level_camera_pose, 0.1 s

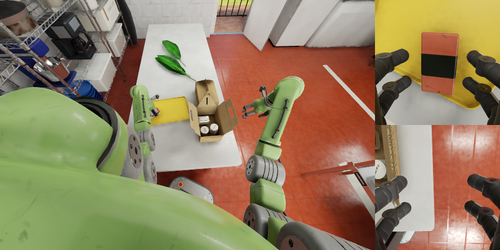R 356 571 391, -2 97 24, 100 0 8, 69, tips 18 -43 147, 18 43 146, -18 43 146, -18 -43 146. L -258 761 550, 3 97 23, 57 17 -81, 67, tips 19 42 147, 18 -41 147, -18 -41 147, -18 41 147. Base. Camera 824, 0 87 49, 100 0 0
R589643348498597524600500508069t500500500i500500500m500500500r500500500 L435690387503597523557517419067t500500500i500500500m500500500r500500500 B500500500

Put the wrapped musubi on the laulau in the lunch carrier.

R589643348498597524600500508070m500501500r500499500 L435696388503597523556517419061t500497500i500504500m500504500r500496500
